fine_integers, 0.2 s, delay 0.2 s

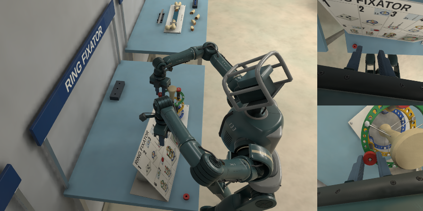R 504 -275 174, 0 0 -100, -94 33 0, 28. L 411 159 302, 0 0 -100, -16 -99 -1, 36. Base. Camera 270 914 1245, 15 -71 -69, -98 -18 -3
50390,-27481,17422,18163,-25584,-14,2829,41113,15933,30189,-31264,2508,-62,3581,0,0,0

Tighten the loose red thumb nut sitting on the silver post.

50385,-27438,17457,22353,-22033,-1,4329,41106,15943,30168,-31265,2506,-62,3581,0,5,1
